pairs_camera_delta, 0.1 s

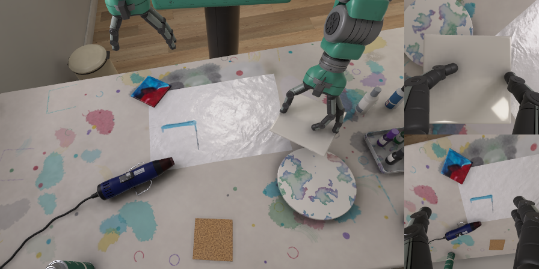R -148 -232 633, 10 48 87, 100 -5 -9, 126, tips 0 -75 146, 12 74 147, -12 74 147. L 278 -44 669, -12 75 65, -80 -46 39, 99, tips 0 62 146, 12 -29 147, -12 -77 143. Camera 1439, -10 -48 -87

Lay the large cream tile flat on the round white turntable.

R: position x=+0 y=+0 z=+0 rotation rx=+0.1 ry=+0.0 rz=+0.0 | L: position x=+6 y=+49 z=-25 rotation rx=-0.7 ry=+0.3 rz=-0.3 grip=-15 thumb thumb_x=+0 thumb_y=-35 thumb_z=+1 index index_x=+0 index_y=+1 index_z=+0 middle middle_x=+0 middle_y=+43 middle_z=+6
